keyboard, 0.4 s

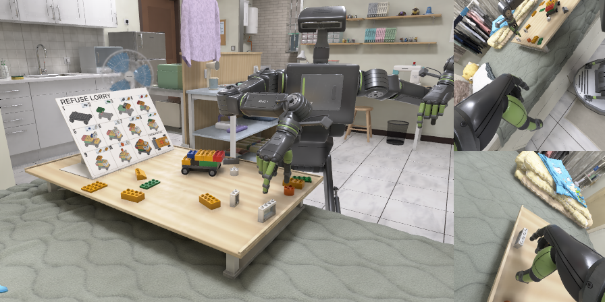R 134 344 821, 0 100 0, -70 0 -71, 55, tips 15 -1 124, 15 94 126, 6 43 74, -10 40 66, -21 39 60. L 716 245 1146, 0 100 1, 84 0 55, 51, tips 15 -1 124, 15 -92 126, 6 -43 74, -10 -40 66, -21 -39 60. Base. Camera 529, 0 29 96, 100 0 0

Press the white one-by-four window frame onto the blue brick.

R> a20 r9 s34 q3 x1
